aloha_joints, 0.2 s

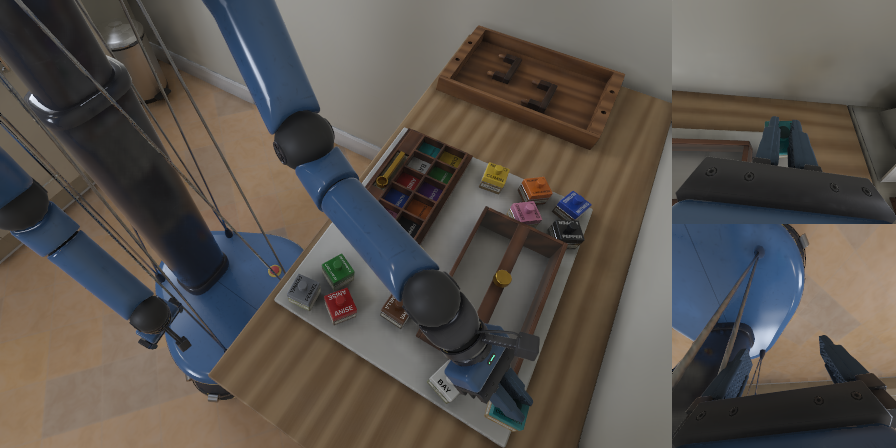R joints 0 -28 69 0 -59 172, 59 -216 539, -30 0 -95, 14 -99 -4, 94. L joints -21 36 58 -19 -43 -156, 782 4 926, 79 -6 -60, -7 -100 0, 17. Torso joints 689. Base. Camera 617 -212 1568, -31 42 -85, 82 58 -1
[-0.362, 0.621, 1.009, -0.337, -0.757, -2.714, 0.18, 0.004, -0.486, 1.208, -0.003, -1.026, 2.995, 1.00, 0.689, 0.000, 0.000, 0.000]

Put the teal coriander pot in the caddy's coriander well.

[-0.351, 0.524, 1.251, -0.364, -0.914, -2.688, 0.00, -0.001, -0.486, 1.209, -0.002, -1.026, 2.999, 1.00, 0.689, 0.000, 0.000, 0.000]
